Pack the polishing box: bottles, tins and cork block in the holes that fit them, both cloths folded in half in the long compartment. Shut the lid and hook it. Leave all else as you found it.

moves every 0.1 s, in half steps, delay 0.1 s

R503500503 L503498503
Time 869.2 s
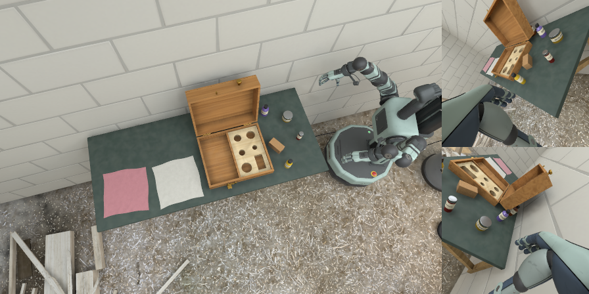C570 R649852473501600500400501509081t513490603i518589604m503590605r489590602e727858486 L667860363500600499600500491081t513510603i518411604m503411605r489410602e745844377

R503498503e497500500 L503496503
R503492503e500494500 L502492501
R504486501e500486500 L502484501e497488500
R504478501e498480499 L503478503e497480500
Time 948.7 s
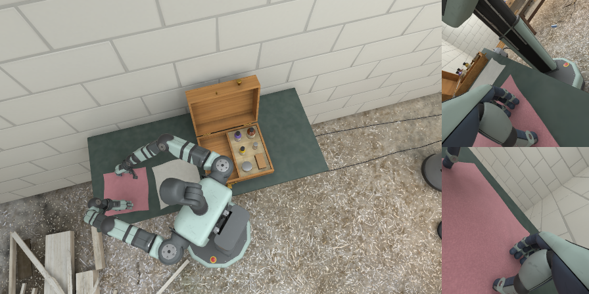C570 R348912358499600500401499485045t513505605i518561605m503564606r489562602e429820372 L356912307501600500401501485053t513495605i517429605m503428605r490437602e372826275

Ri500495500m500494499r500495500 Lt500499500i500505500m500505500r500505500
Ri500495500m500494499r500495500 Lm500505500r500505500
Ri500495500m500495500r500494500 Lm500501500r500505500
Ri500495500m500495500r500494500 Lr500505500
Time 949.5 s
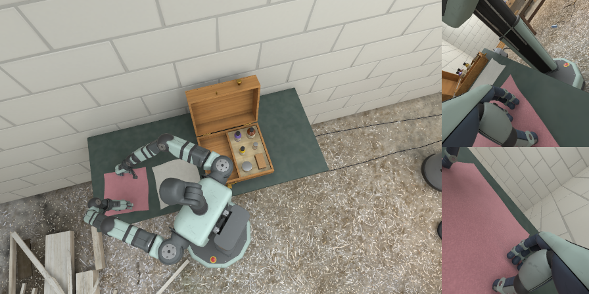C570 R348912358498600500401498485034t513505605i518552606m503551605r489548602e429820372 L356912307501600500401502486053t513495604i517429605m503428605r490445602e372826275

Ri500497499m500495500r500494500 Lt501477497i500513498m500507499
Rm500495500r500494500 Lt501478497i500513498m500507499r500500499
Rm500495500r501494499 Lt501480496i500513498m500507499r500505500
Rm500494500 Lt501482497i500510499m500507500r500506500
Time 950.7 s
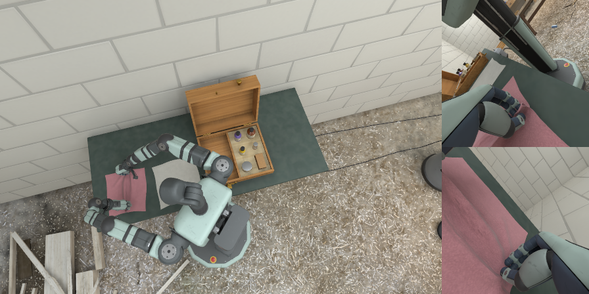C570 R349913358499600500401499485000t514523603i516538603m505534603r490538602e429820372 L356912308502600500401502486002t513464600i518449604m503448603r490450602e372826275

hold
Lt501494498i500509498r500502500
Rt501515495i499492496 Lt501493498i500510497m500503499r500502500
R502500501t500513497i500493497m499499500 L500500500t501495499i500509498r500502500
R503488500t500511497i499494497m499500500 L500488500t501497500r500502500
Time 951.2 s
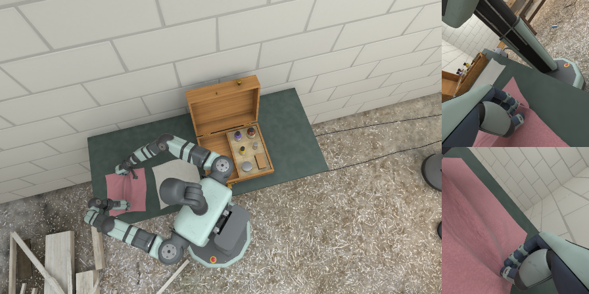C570 R348912358498600500401498485000t514524603i517536603m505534603r490538602e429820372 L356912308502600500401502485000t513462600i518450604m503451604r490453602e372826275

R504472498t500510498 L502470501r500502500
R504454498i499495498 L504454501m500503500r500502500
R506444499i498498499 L507446501t501497499
R507446498 L508446499i499507498
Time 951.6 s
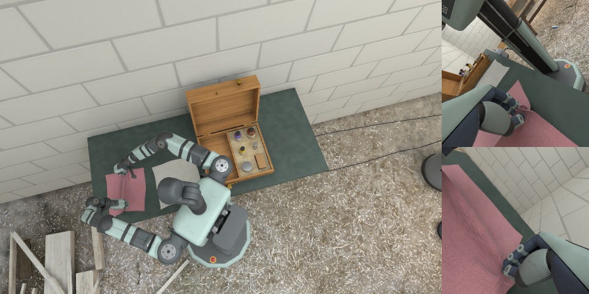C570 R348906358499600500401499485000t514528603i518535603m504535604r490538602e429815373 L355906308502600500401502485000t513463601i518451605m503451604r490455602e372821275

R504460498m500499499 L506460499t501497499r500501500
R501480498t500506498 L504482498m501503499r500501500
Lr500501500
Lr500501500
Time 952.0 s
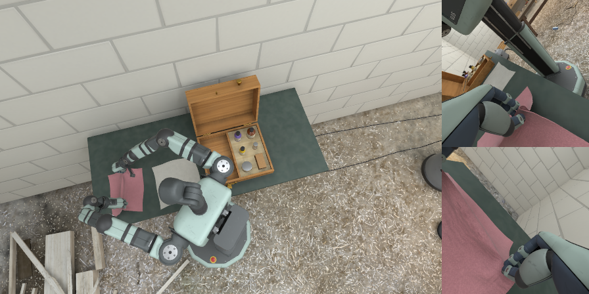C570 R349899357499600500401499485000t513527603i516534602m503535604r490538602e430809373 L356899308502600500401502485000t512464602i517452605m503452605r490456602e373814275

hold
L506498499
hold
hold
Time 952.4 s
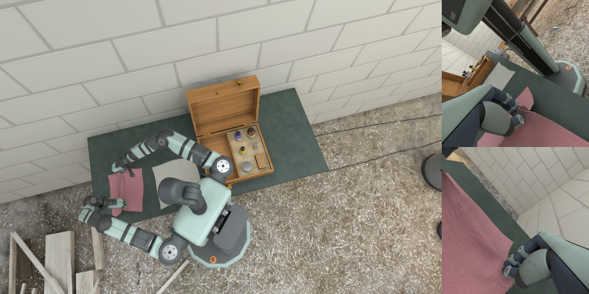C570 R348899357499600500401499485000t513527603i516534602m503535604r490538602e430809373 L356899308502600500401502485000t512464602i517452605m504452605r490457602e373814275

hold
R503470500 L503468500
R503438500m501499500e512466507 L504436498
R506412499 L506412499
R506404499 L508406499
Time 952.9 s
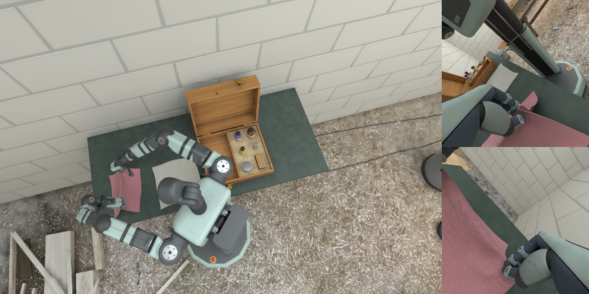C570 R348893357499600500401499485000t513527603i516534602m503535604r490538602e432804374 L355893308502600500401502485000t512464602i517452605m504452605r490457602e373809275

R504402498 L506404499
R503410500 L504412498
R503428500 L504428498
R503448500 L506448499
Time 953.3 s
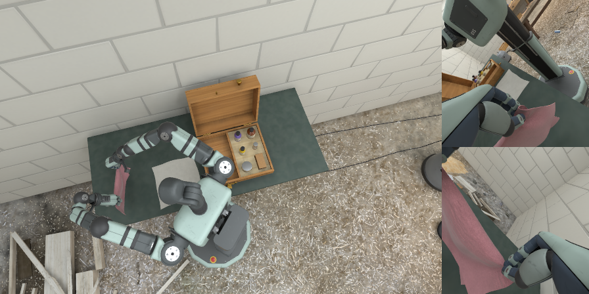C570 R349874357499600500401499485000t513527603i516534602m504536604r490538602e436792374 L356873308501600500401501485000t512464602i517452605m504452605r490457602e375796270

R503472500 L504472501
hold
R502498501
hold
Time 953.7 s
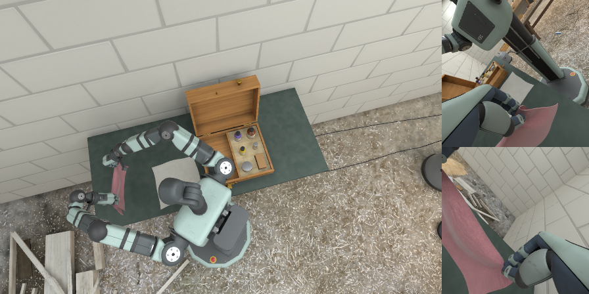C570 R349867357499600500401499485000t513527603i516534602m504536604r490538602e438788373 L356866308501600500401501485000t512464602i517452605m504452605r490457602e375793267

hold
hold
hold
hold
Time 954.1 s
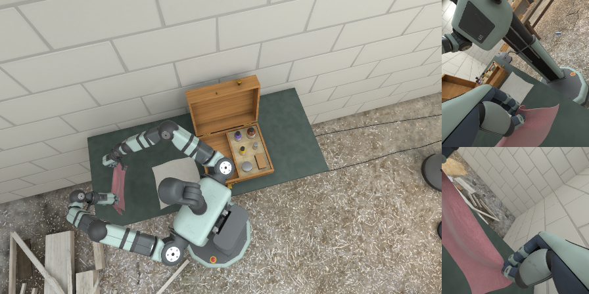C570 R348867357499600500401499485000t513527603i516534602m504536604r490538602e438788373 L356867308502600500401502485000t512464602i517452605m504452605r490457602e375793267

hold
hold
hold
L504498498
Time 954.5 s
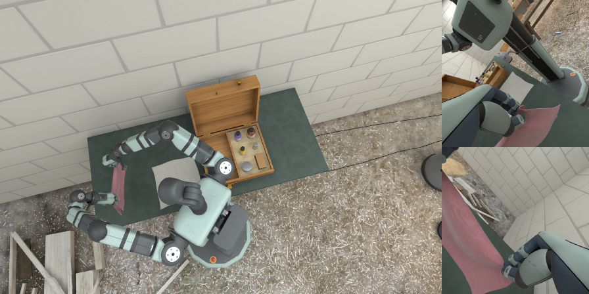C570 R348867357499600500401499485000t513527603i516534602m504536604r490538602e438788373 L356867308502600500401502485000t512464602i517452605m504452605r490457602e375793267

hold
hold
hold
hold
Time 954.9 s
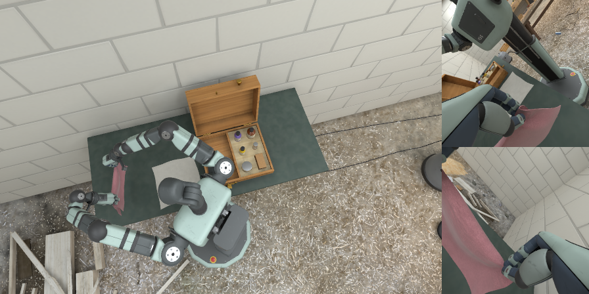C570 R348867357499600500401499485000t513527603i516534602m504536604r490538602e438788373 L356866308502600500401502485000t512464602i517452605m504452605r490457602e375793267

hold
B499500498
B496501490
B490502477
B483504462
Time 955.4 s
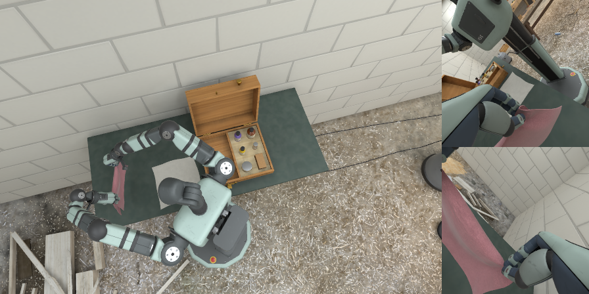C570 R350867359499600500401499487000t513527603i516534602m504536604r490538602e439788373 L356867309502600500401502487000t512464602i517452605m504452605r490457602e375793268

B477506450
B473508439
B470508432
B468509427
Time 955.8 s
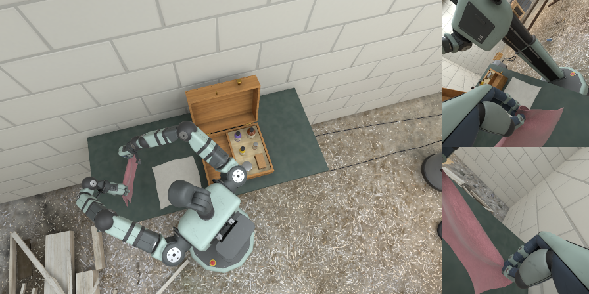C570 R371867371499600500400499502000t513527603i516534602m504536604r490538602e458788372 L369866321501600500400501503000t512464602i517452605m504452605r490457602e380793277

B468509425
B469510426
B471509432
B473507440
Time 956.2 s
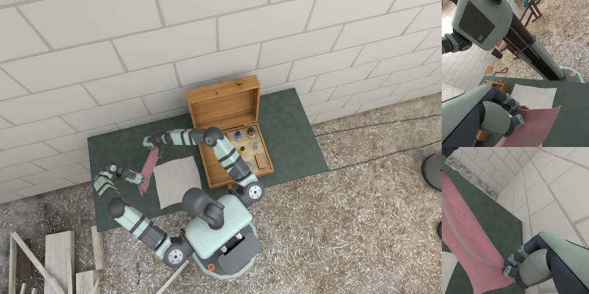C570 R402867383499600501403499524000t513527603i516534602m504536604r490538602e487788365 L389866335501600499403501525000t513464602i517452605m504452605r490457602e390793289

B478505450
B484504462
B490503477
B496501491
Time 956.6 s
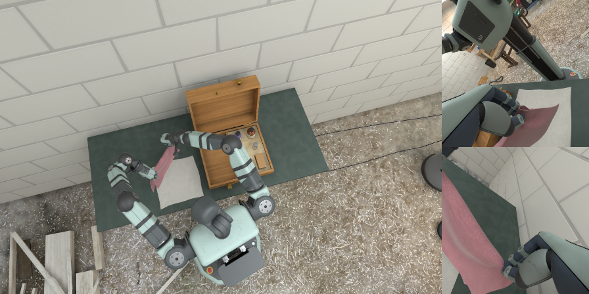C570 R422867387499600501407499537000t513527603i516534602m504536604r490538602e506788356 L403866340501600499407501537000t513464602i517452605m504453605r490457602e398793295

hold
hold
hold
hold
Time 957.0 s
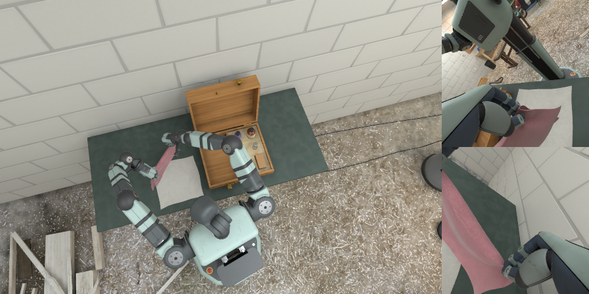C570 R422867387499600501407499537000t513527603i516534602m504536604r490538602e507788355 L403867341501600499408502538000t513464602i517452605m504453605r490457602e399794296

hold
hold
hold
hold
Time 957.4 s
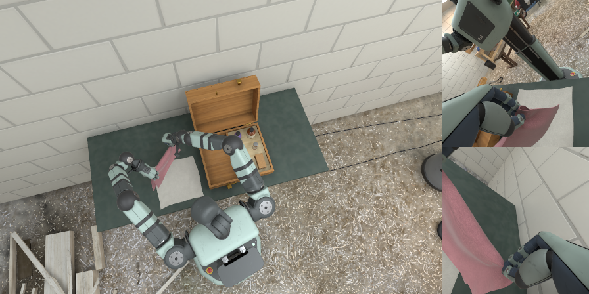C570 R423867387499600501407499538000t513527603i516534602m504536604r490538602e508788355 L404866341501600499408501538000t513464602i517452605m504453605r490457602e399793296

hold
hold
hold
hold
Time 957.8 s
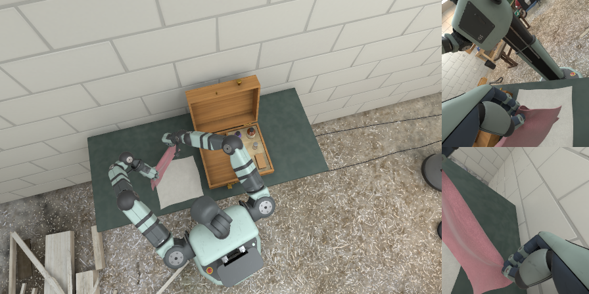C570 R423867387499600501407499538000t513527603i516534602m504536604r490538602e508788355 L403866341501600499408502538000t513464602i517452605m504453605r490457602e399793296

hold
hold
hold
hold
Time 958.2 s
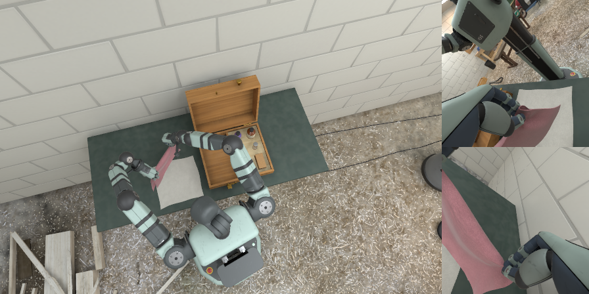C570 R423867387499600501407499538000t513527603i516534602m504536604r490538602e508788355 L403866341501600499408502538000t513464602i517452605m504453605r490457602e399793296

hold
hold
hold
hold
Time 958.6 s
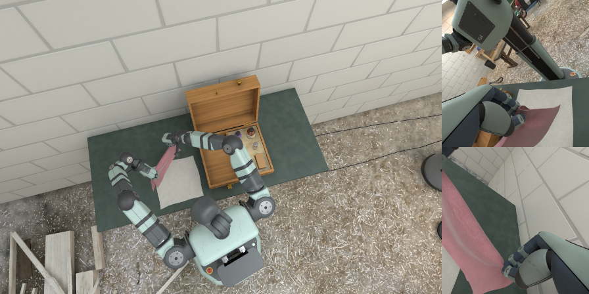C570 R423867387499600501407499538000t513527603i516534602m504536604r490538602e508788355 L403866341501600499408502538000t513464602i517452605m504453605r490457602e399793296

hold
hold
hold
R506498499500498500500 L510498498500498500500
R525498505500490500500 L544498500500490500500
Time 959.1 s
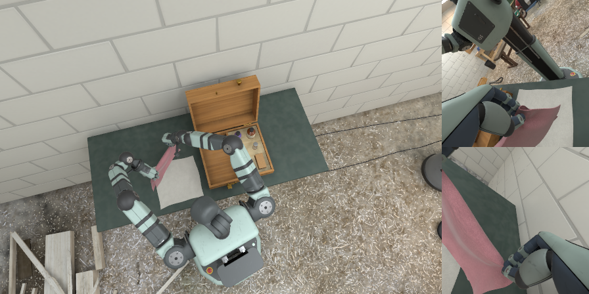C570 R423867387499600501407499538000t513527603i516534602m504536604r490538602e508788355 L403866341501600499408502538000t513464602i517452605m504453605r490457602e399793296

R547498512500480500500 L581498502500482500500
R566498520502472501500 L616498504500474500500
R576498523500468503500 L633496508500468500500
R577498519499466502500 L637498509500466500500
